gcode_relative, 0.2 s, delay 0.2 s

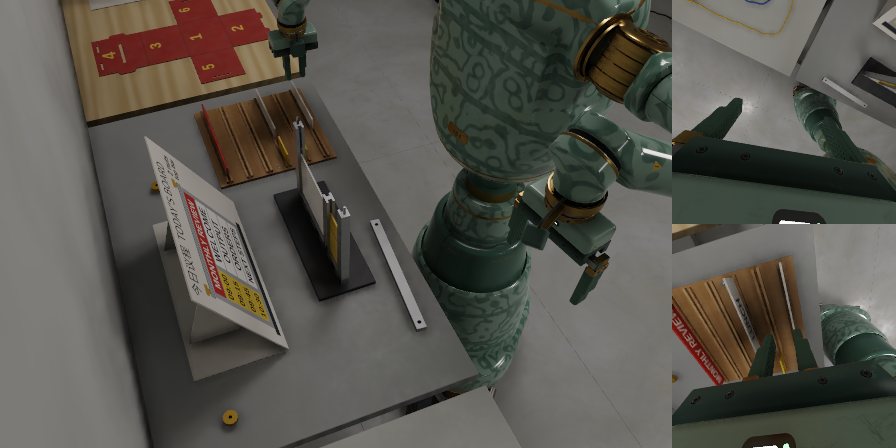R 257 -480 135, 0 1 -100, -98 21 0, 26. L 379 420 440, 1 0 -100, 0 -100 0, 110. Base. Camera 903 705 1155, -35 -54 -77, -84 55 0

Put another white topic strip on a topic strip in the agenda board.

T1 G91 G1 X-1.9 Y-0.9 Z-15.5
